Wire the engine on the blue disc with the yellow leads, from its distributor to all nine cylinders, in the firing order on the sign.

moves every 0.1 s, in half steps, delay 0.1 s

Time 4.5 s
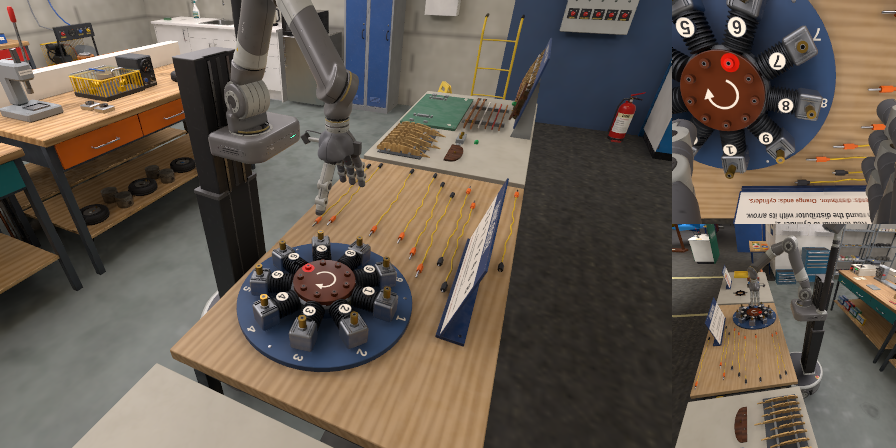C534 R498638488500600500547500588152t500408676i530590678m500590678r470590678e452512554

hold
Ri500503499r500503499
Ri500513494r500513494
Ri500520490r500520490
Ri500528483r500528483
Ri500522485r500522485
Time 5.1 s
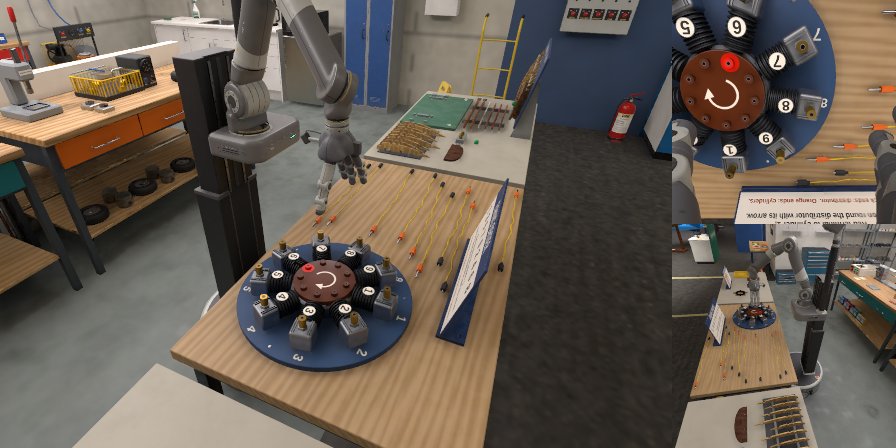C534 R498638488500600500547500589152t500408676i530610668m500590678r470610668e452512554

Ri500512491r500512491
Ri500506495r500506495
Ri500503497r500503497
Rt500501500m500499500
R502472504t500509500i500502498m500491500r500502498
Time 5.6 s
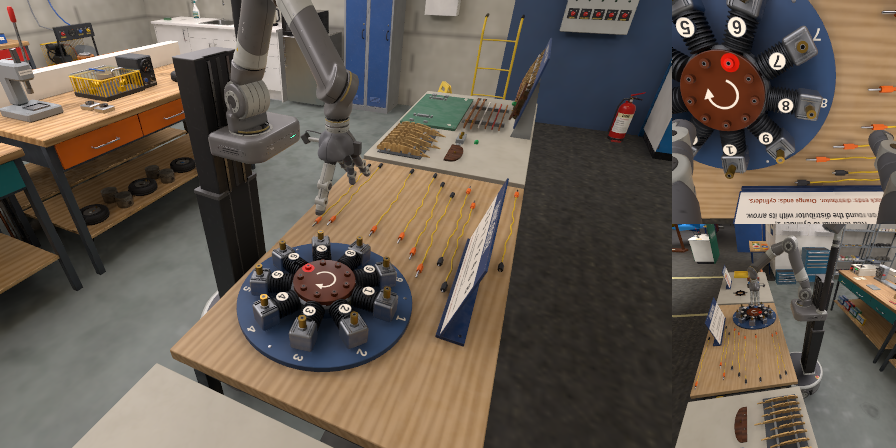C534 R498638488500600500547500589152t500408676i530622660m500590678r470622660e452512554

R504430511t500512500m500488500
R505430513t500511499m500489499
R502468508t500509499m500490499
R502496499t500508500m500489500
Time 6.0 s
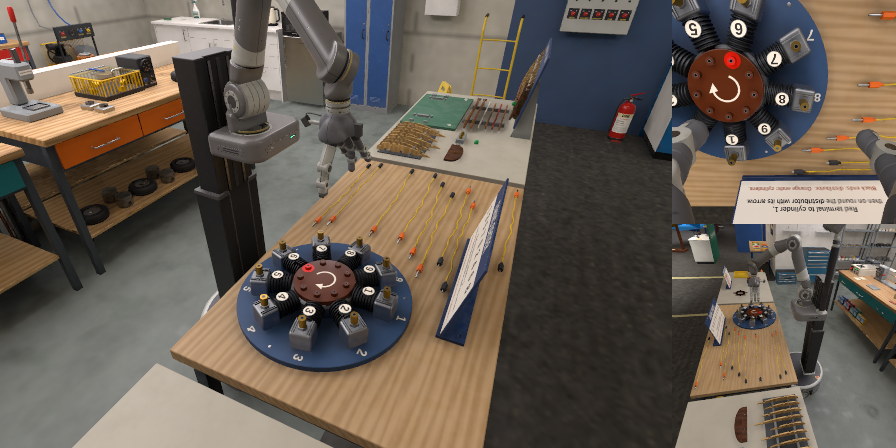C534 R499626490500600500546500589131t500421676i530622660m500575678r470622660e447509558

Rt500507500m500488500
Rt500507500m500488500
Rt500507500m500488500 E492501
Rt500507500m500488500 E470504
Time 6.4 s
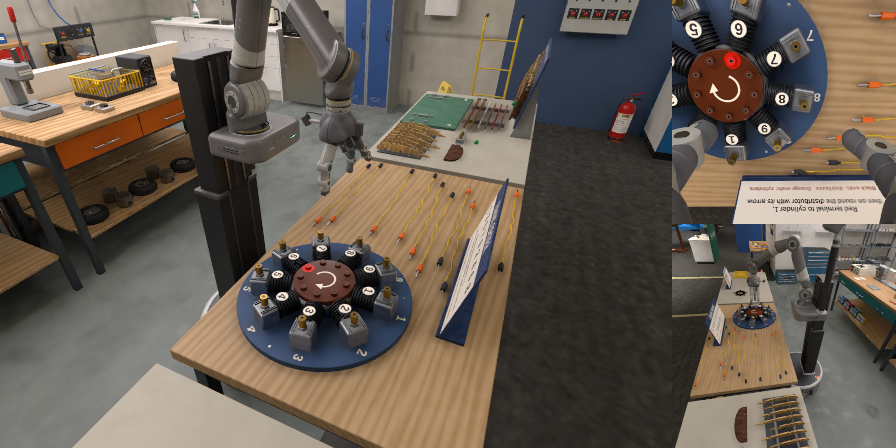C534 R499627490500600500547500589109t500429676i530622660m500561678r470622660e447509558

Rt500508500m500488500 E443507
Rt500509499m500488498 E429509
Rt500509500m500488493 E436508
Rt500510500m500488488
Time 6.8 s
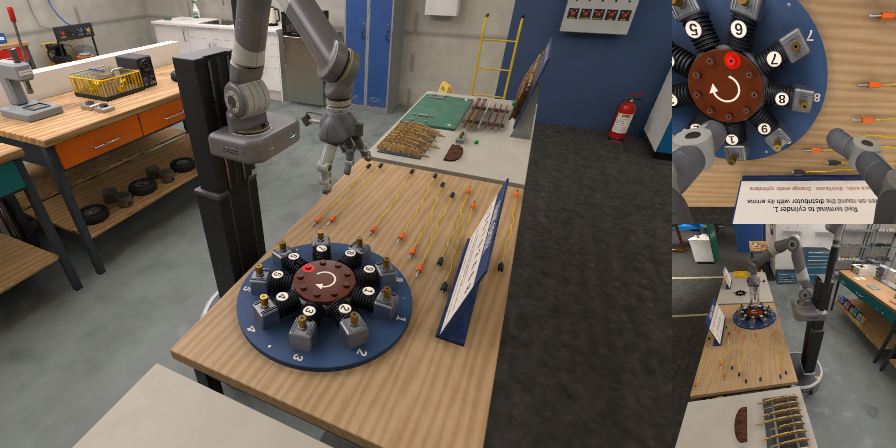C534 R499627490500600500547500589085t500438676i530622660m500545676r470622660e447509558

Rt500510500m500487485
Rt500510500m500489489
Rt500509498m500490494
Rt500511491m500491498
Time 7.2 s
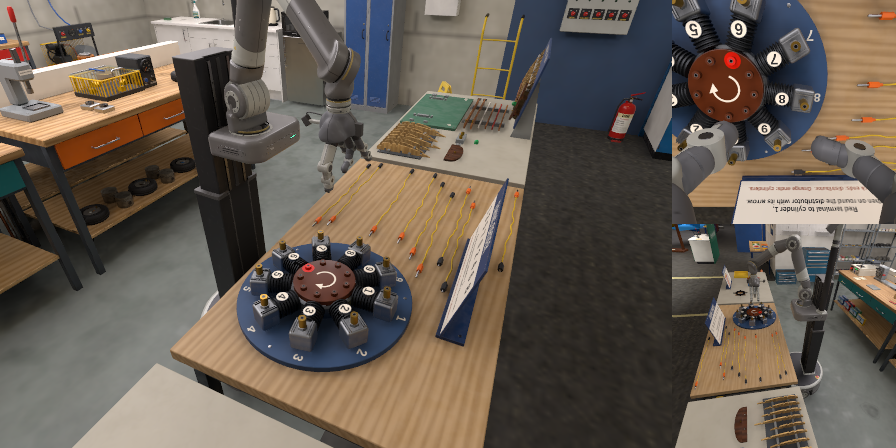C534 R499627490500600500547500589059t500448676i530622660m500531661r470622660e447509558

Rt500512487m500494499
Rt500512484m500495500
Rt500512489m500497500
Rt500509494 B500500504
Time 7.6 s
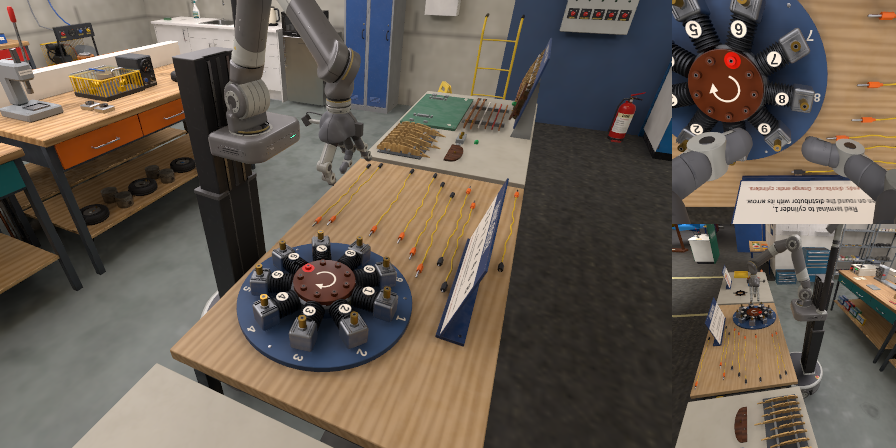C534 R499627490500600500547500589036t500464660i530622660m500524660r470622660e447509558

Rt500507498 B501500513
Rt500505500 B503500523
Rt500505501 B504500533
Rt500505499i500502498m500496498r500502498 B505500542
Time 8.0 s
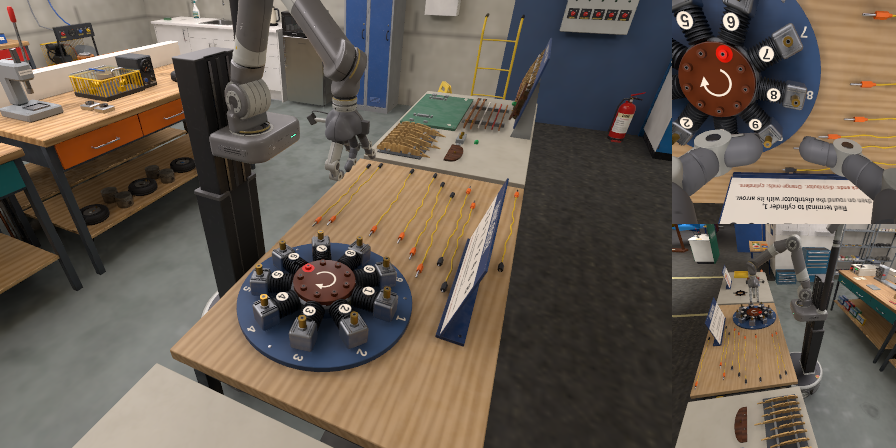C534 R506627495500600500541500591028t500472658i530622660m500523660r470622660e449509560

R501500501t500502500i500503497m500499500r500503497 B506500550
Rt500503499i500502498m500494498r500502498 B506500557
Rt500508497i500499501m500487494r500499501 B507500563
Rt500501501i500505496m500502501r500505496 B508501568
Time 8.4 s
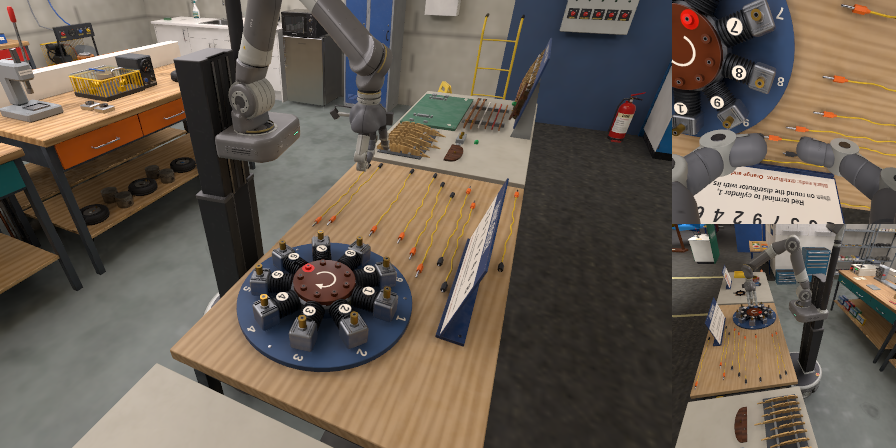C534 R523627512500600500524500597017t500476657i530621661m500516658r470620661e456509566

R501500502 B508501573
Rt500497502i500504496r500504496 B508501576
Rm500504501 B509501578
Ri500502498r500502498 B509501579
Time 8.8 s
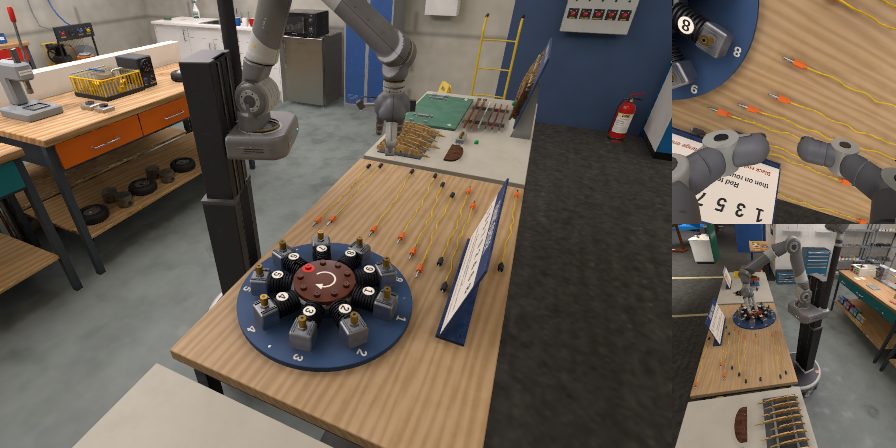C534 R541627539500600500501500600023t500475658i530622660m500522660r470622660e463509576

R500500500 B509501578
B509501576
Ri500504496r500504496 B509501574
B508501570
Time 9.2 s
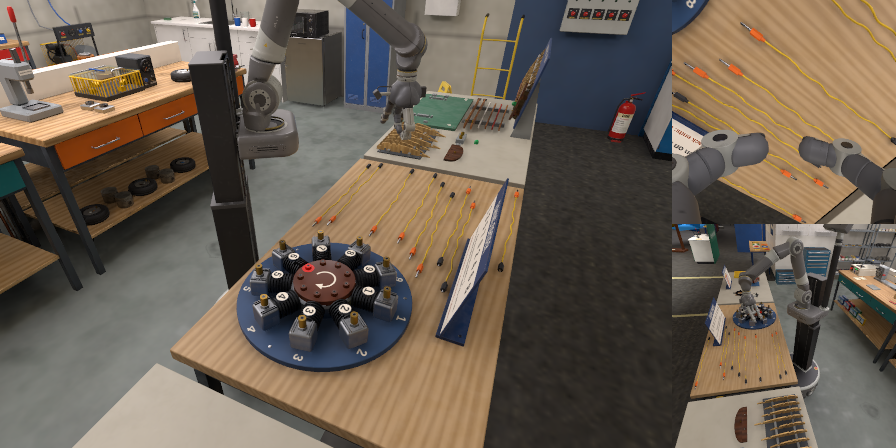C534 R552627570500600500478500597024t500475658i530622659m500522660r470622659e467509587

B507501564
Ri500503497r500503497 B506500557
Ri500503497r500503497 B506500551
R500500498 B505500543
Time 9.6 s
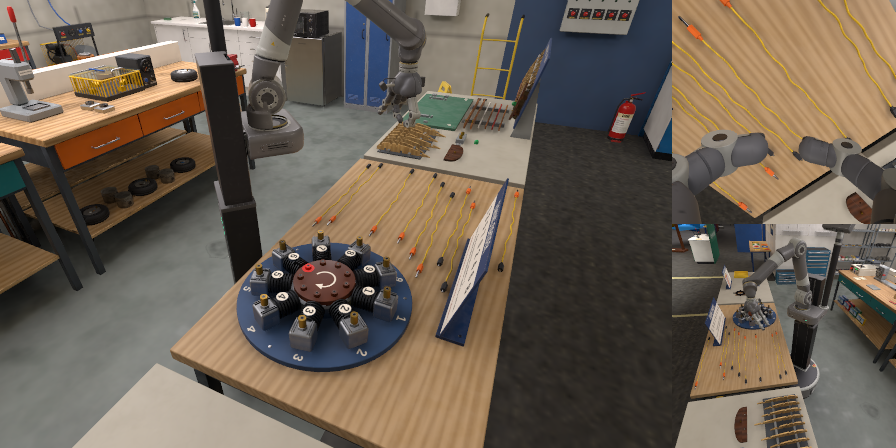C534 R555627595500600500460500592024t500475658i530621660m500522660r470621660e469509597

B504500535
Ri500503497r500503497 B502500526
B501500516
R501500496 B501500506
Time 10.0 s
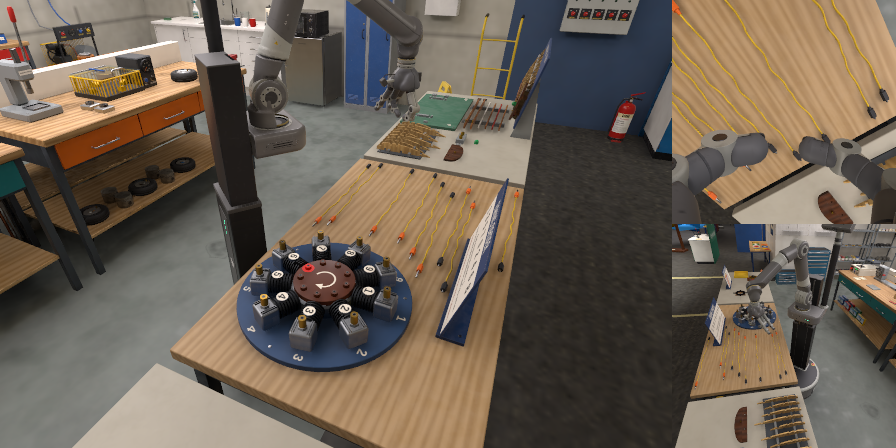C534 R555627606500600500453500588024t500475658i530620661m500522660r470620661e469509601

Ri500503497r500503497 B504500495
B509500483
Ri500503497r500503497 B515500470
Ri500503497r500503497 B521499458
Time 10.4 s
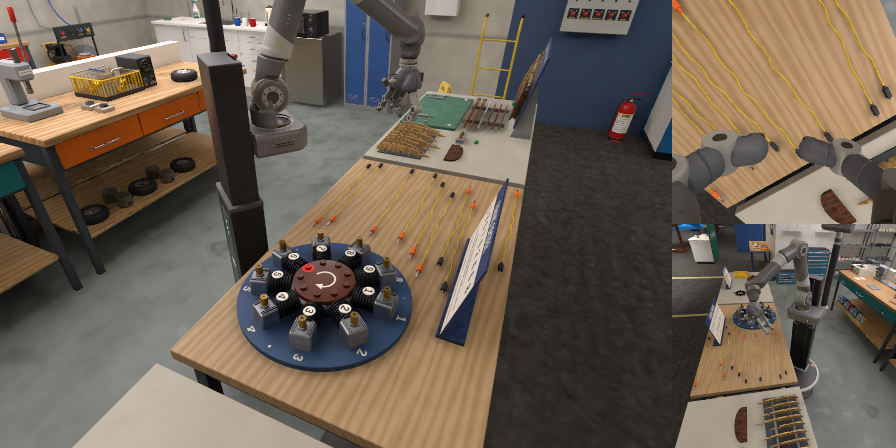C534 R559627602500600500457500590024t500475658i530619662m500522660r470619662e473509600

R502500498i500503497r500503497 B526499448
Ri500503497r500503497 B530499441
R500500498i500503497r500503497 B534498434
Ri500504496r500504496 B537498428
